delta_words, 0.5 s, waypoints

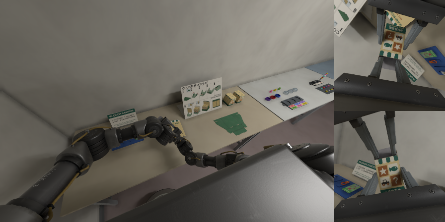R -17 650 439, -66 -25 71, 71 -48 51, 60. L -45 595 426, -17 59 79, -71 48 -51, 34. Base. Camera 1634, 0 75 66, 100 0 0

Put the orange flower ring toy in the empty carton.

R right 0 tipaway 0 close 3 L left 25 up 10 near 33 ccw 11 tipright 14
